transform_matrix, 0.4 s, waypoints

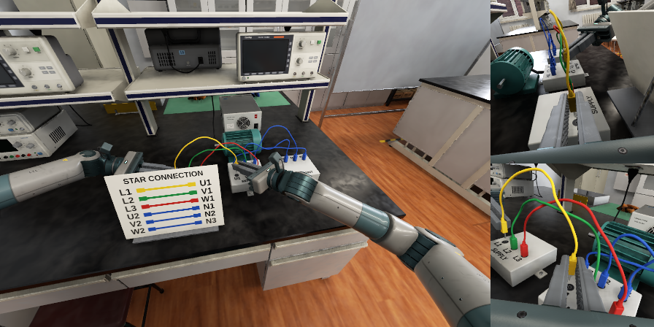R 642 101 104, 58 76 -28, 79 -61 -1, 12. L 584 324 97, 23 -94 -26, -97 -24 1, 12. Base. Camera 139 12 545, 76 9 -65, 12 -99 0
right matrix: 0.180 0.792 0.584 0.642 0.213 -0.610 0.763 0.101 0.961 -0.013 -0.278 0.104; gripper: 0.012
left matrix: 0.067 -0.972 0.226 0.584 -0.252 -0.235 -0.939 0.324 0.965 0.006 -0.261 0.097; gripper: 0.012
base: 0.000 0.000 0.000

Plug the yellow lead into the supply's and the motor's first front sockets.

right matrix: 0.179 0.792 0.584 0.645 0.211 -0.611 0.763 0.100 0.961 -0.013 -0.277 0.077; gripper: 0.000
left matrix: 0.068 -0.972 0.226 0.583 -0.252 -0.236 -0.939 0.325 0.965 0.007 -0.261 0.077; gripper: 0.000
